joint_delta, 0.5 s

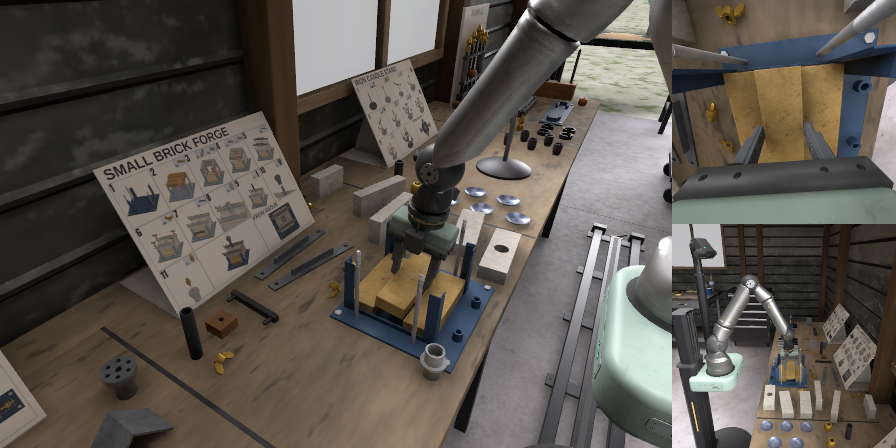R joints -32 28 -20 126 23 23 85, 455 99 65, 11 1 -99, -99 2 -11, 56. Torso joints 516. Base. Camera 242 708 556, 45 -72 -52, -85 -53 0

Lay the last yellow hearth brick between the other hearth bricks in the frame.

R510531497452492580504490
